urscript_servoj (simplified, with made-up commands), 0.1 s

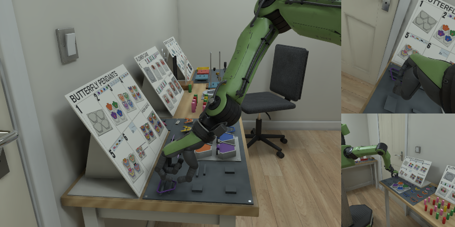R joints -47 110 115 -26 129, 463 -377 16, 13 18 -97, 96 -26 8, 3, tips 18 34 106, 18 60 108, 7 44 74, -10 40 66. Torso joints 598. Base. Camera 497 256 421, -5 -94 -32, -100 7 -6
servoj([-0.8261, 1.9225, 2.0140, -0.4572, 2.2473])
rq_move(247)
set_thumb([0.018, 0.034, 0.106])
set_index([0.018, 0.060, 0.108])
set_middle([0.007, 0.044, 0.074])
set_ring([-0.010, 0.040, 0.066])
set_torso([0.598])
set_base([0.000, 0.000, 0.0000])

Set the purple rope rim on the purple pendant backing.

servoj([-0.8557, 1.9698, 1.9974, -0.4422, 2.2935])
rq_move(248)
set_thumb([0.018, 0.034, 0.107])
set_base([0.000, 0.000, -0.0006])
